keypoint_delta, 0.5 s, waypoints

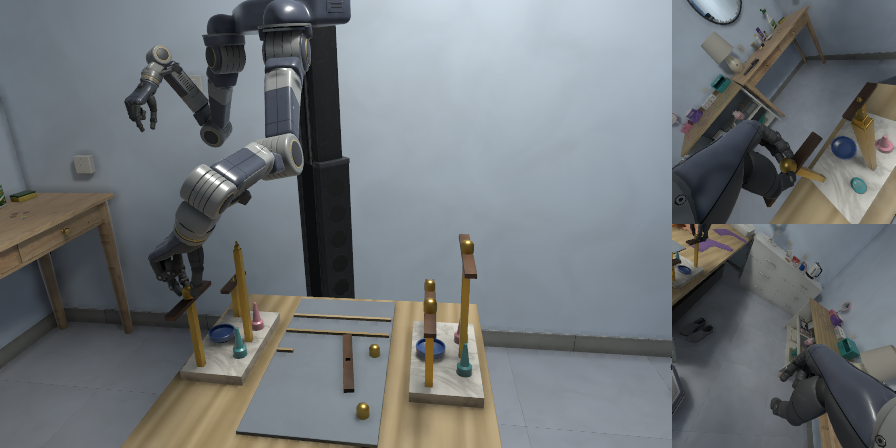R -619 204 1562, 0 100 1, -46 1 -89, 15, tips 15 26 124, 15 68 125, 6 43 74, -10 41 66, -21 39 59. L -300 411 812, 0 100 0, 84 0 -54, 16, tips 14 -30 125, 24 -61 126, 6 -62 126, -10 -42 56, -22 -41 51. Base. Camera 605, -2 34 94, 100 5 0

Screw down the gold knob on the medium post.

R500500500502500504498500496t500500500i500500500m500500500r500500500l500500499 L500500500520500519480500480t500507500i500491500m500493500r500503503l501502503 B500500500
